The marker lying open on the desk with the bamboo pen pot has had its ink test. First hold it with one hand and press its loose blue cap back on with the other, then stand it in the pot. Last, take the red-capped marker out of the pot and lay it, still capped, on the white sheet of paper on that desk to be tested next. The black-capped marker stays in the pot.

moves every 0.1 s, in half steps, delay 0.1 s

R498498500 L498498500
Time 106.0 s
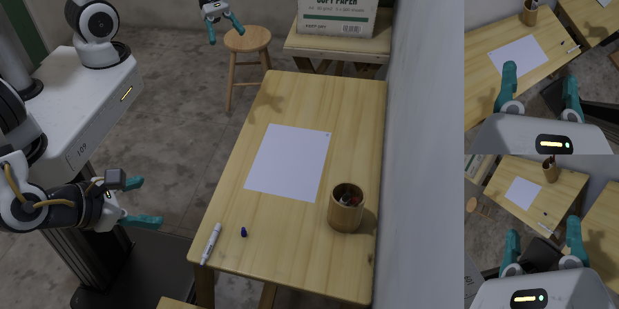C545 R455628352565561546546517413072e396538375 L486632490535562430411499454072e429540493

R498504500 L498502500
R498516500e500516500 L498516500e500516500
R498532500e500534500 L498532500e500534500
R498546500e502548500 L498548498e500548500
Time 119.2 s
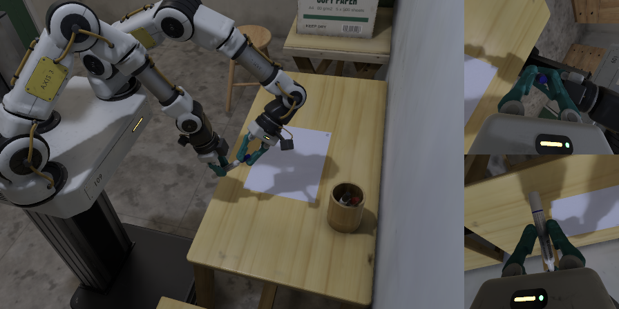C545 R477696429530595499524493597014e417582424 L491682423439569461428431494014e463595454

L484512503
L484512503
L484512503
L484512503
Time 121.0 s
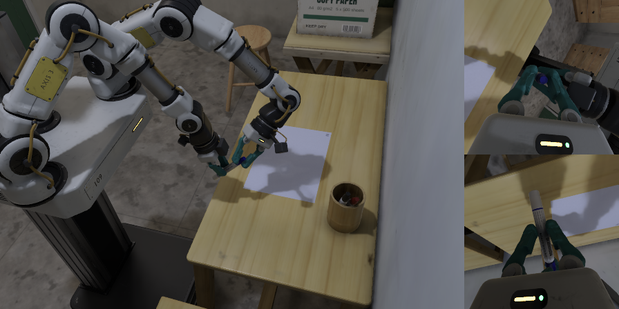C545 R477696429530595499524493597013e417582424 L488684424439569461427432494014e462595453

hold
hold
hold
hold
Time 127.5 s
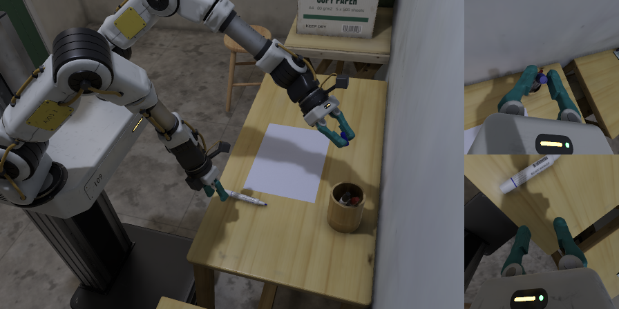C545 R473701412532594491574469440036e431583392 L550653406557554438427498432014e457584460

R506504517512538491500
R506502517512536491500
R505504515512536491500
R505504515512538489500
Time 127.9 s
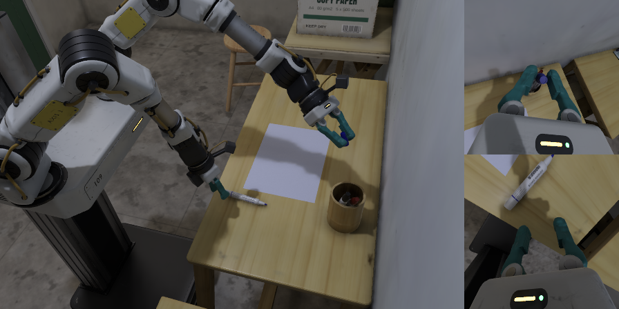C545 R475702416534594490554472421036e432584394 L550653406557554438427498432014e457584460

R505504515512538489500
R505504515512536489500
R506506517512536491500e511516502
R505504515512538491500e511516502
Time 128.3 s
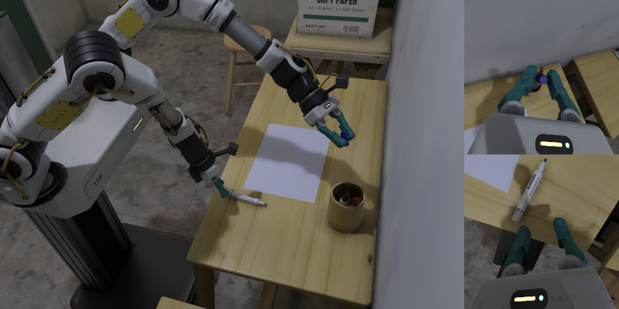C545 R476703419537592489531476408036e434586396 L550653406557554438427498432014e457584460

R505504515512538491500e511516504
R505504515512538489500
R505504515512538489500
R505504515512538489500
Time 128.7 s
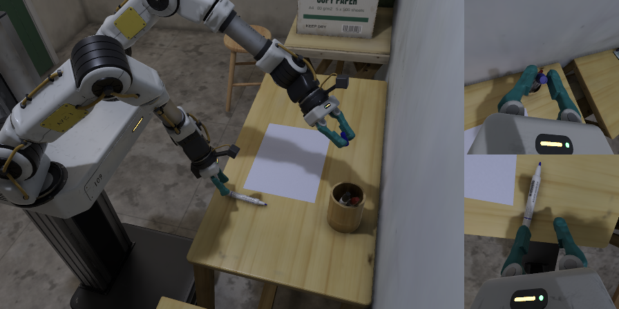C545 R477705422539591486504483401036e436589397 L550653406557554438427498432014e457584460

R505504515512536491500
R505504515512536491500
R505504515512536491500
R505504515510534490500
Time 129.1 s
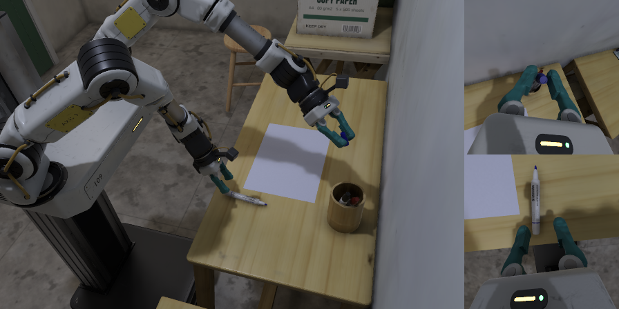C545 R479706425541590484479492403036e437592399 L550653406557554438427498432014e457584460

R503502512509526492500
R500502508505518495500
hold
hold
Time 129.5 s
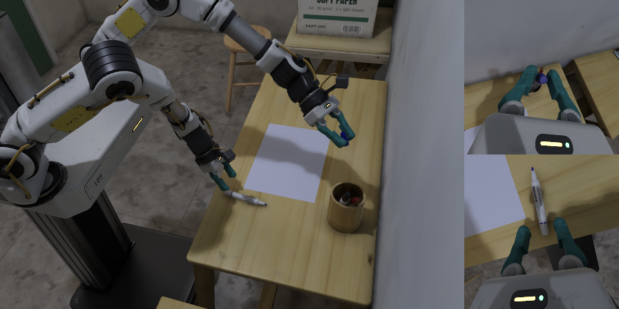C545 R480707428542589481460499408036e438594401 L550653406557554438427498432014e457584460

R498498498
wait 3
R503508497502500500494
R509520494502502502500
R516536490
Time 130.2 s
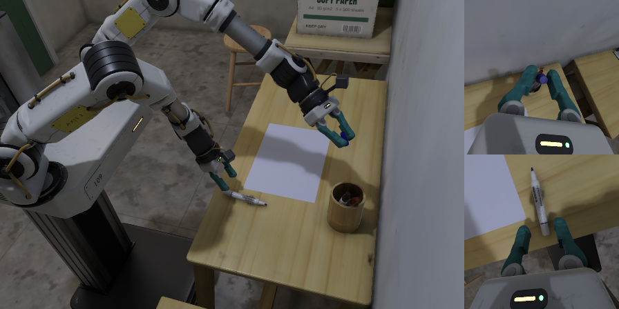C545 R480707428542589481459500409036e438594401 L550653406557554438427498432014e457584460

R522546489500502502500
R524550489502502502500
R520544490e519544492
R513528493
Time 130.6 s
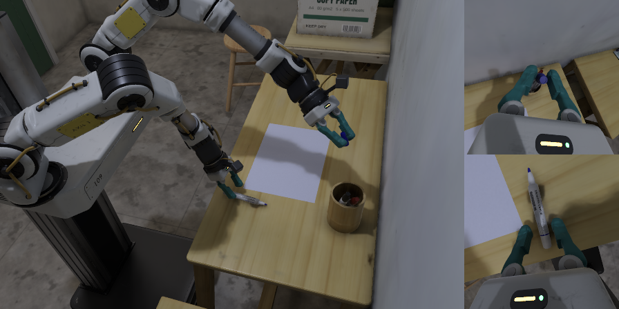C545 R485716426540590481458500409030e442602401 L550653406557554438427498431014e457584460

R507516494
hold
hold
R498498500
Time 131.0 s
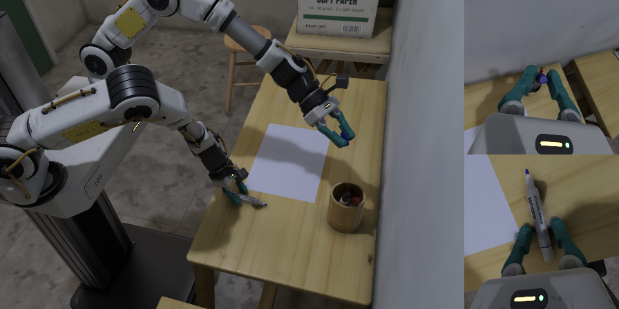C545 R487720425540590482458500409030e443606400 L550653406557554438427498432014e457584460

R498498500500500500470
hold
hold
hold
hold
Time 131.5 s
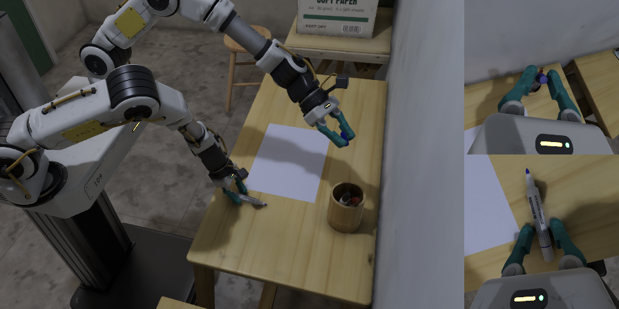C545 R487720425540590482458500409017e443606400 L550653406557554438427498432014e457584460

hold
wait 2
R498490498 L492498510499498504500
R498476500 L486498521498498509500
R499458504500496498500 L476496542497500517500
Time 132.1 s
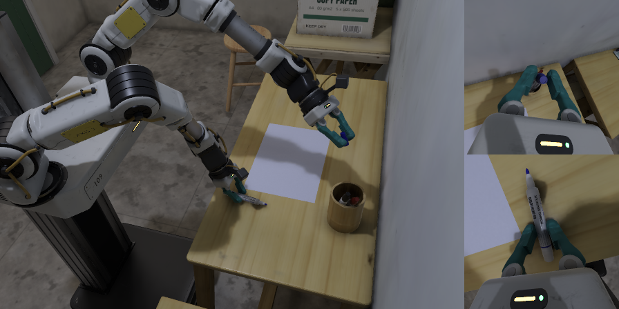C545 R487720425540590482458500409015e443606400 L550653406557554438427498431014e457583460

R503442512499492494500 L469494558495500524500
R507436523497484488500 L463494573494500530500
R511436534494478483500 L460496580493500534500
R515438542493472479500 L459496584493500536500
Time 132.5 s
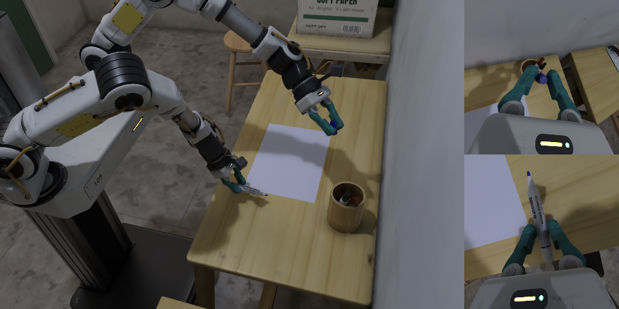C545 R487710427544588484463501407016e440598400 L545652417550559437429485431014e454579464

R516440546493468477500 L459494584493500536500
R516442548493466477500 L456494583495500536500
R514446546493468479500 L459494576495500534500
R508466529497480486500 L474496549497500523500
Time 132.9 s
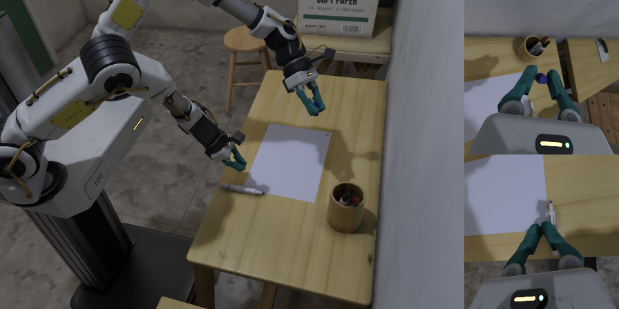C545 R491699436559580490483501401000e436592404 L537652433535566434435466432014e451576468

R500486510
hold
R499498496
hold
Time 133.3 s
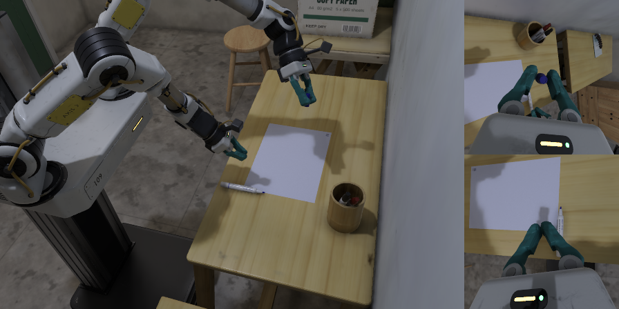C545 R492694440564576495492500400000e434590405 L534652439528568433439459432014e451576470

hold
R491504498501504504536
R483514496502508508500
R473526489503514516500
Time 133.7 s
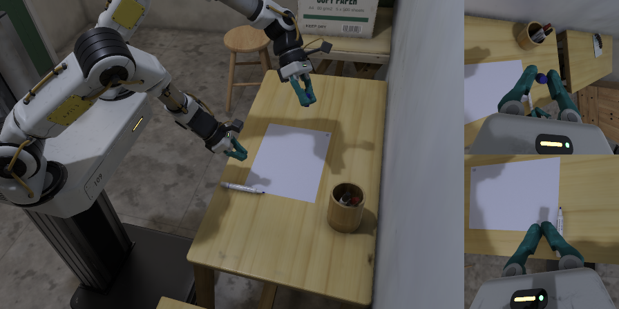C545 R492695440564577494491500400000e434590405 L534651439528568433439459432014e451576470

R465536487504518520500
R460542484505522523500
R458544486505522525500
R466544487505520523500
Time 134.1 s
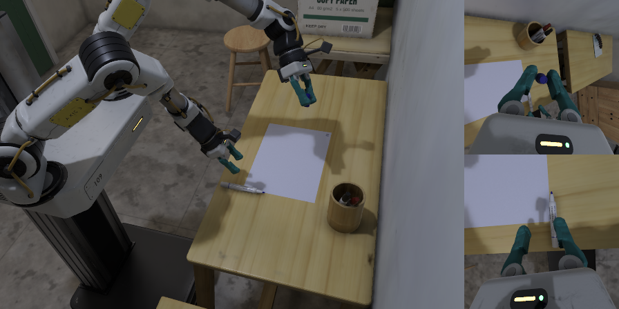C545 R486701438553584490479501402036e436592405 L534651439528568433439459432014e451576470

R477546487504516518500
R495548487502510510500
R510552490
R517548492500500502500
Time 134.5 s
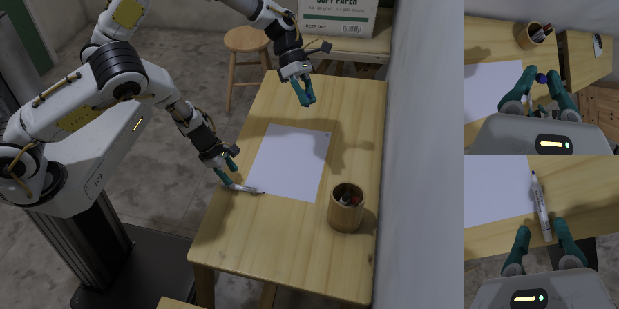C545 R482711435541590486469500405036e439598404 L534651439528568433439459432014e451576470

R515540493
R511526494
R505516495
hold
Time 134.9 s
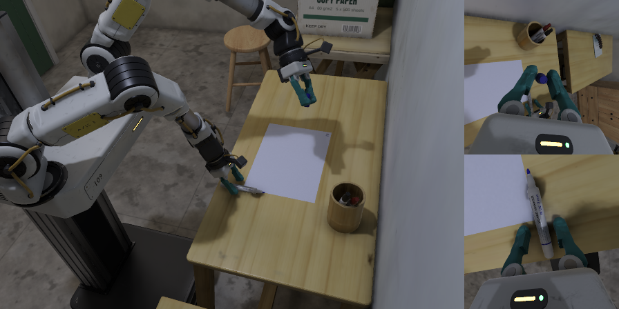C545 R485719434540591486468500405036e442606405 L534651439528568433439459432014e451576470

R498500500
hold
R498498500500500500464
hold
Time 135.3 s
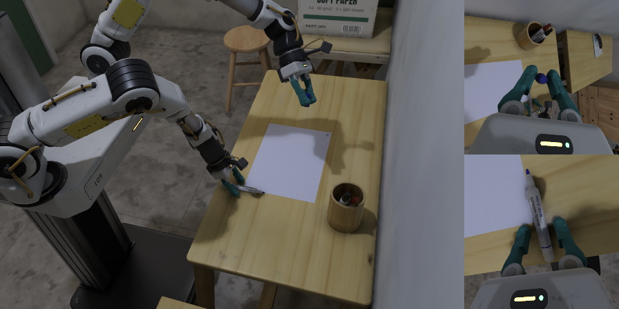C545 R485720434540591486469500405036e442606406 L534651439528568433439459432014e451576470

hold
hold
hold
hold
hold
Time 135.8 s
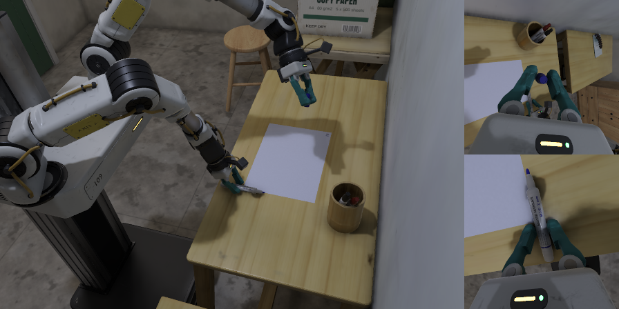C545 R485720434540591486468500405015e442606406 L534651439528568433439459432014e451576470

hold
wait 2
R498490498 L496496501500500502500
R500478498 L495492505503498505500
R502456502499498496500 L494488511507496513500
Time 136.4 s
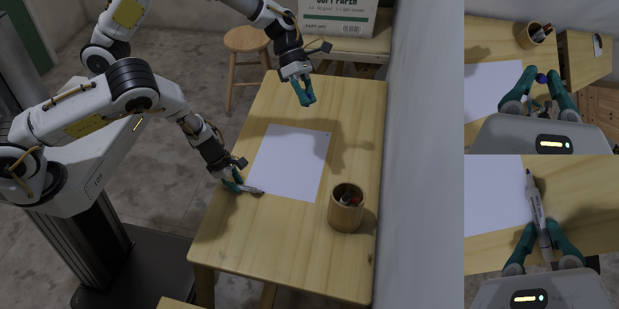C545 R485719434540591486469500405015e442606406 L534651440528569433440458432014e451576470

R509440504498496492500e487460488 L493482516508494519500
R516426509499490486500e481452490 L492480522511492522500
R527422513498484480500e478454494 L492478522511492524500
R534418517497480474500 L492478522511492524500
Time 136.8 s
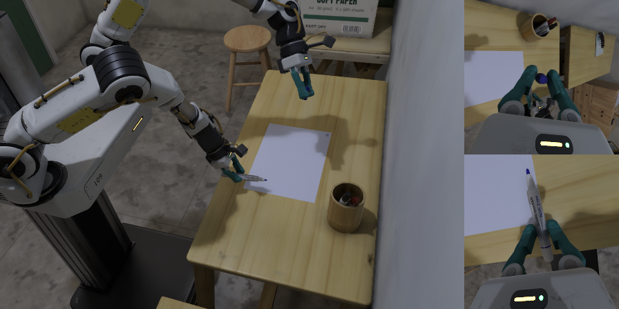C545 R488707435546588488473501404015e440599404 L533648443522576438448455427014e450575469

R537418521494478471500 L491476524511492524500
R540416522496478470500 L490476522511492524500
R540416522495478468500 L490476522512492526500
R539418520495476468500 L492478522510492527500
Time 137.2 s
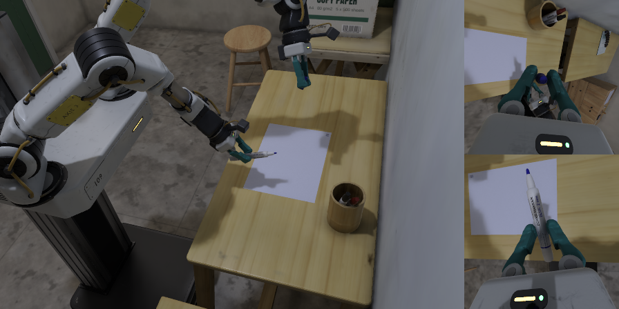C545 R496692439563577494488502401015e434590405 L531644448512583445460453421014e451576468

R540416522495476468500 L492476522509492525500
R540416522496476470500 L490478522511492524500
R540416522497476468500 L490476522511492524500
R537416521497476468500 L490476522512492526500
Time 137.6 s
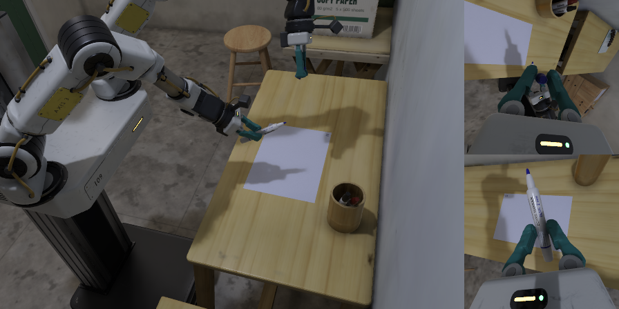C545 R504675444578563503504500400015e430584404 L530640453500587451473453416014e453578468

R537418521498478470500 L490476522511492524500
R535420521496478470500 L490478521511492524500
R531430520497480474500 L492480518509492521500
R522446516498486480500 L493484514505494515500
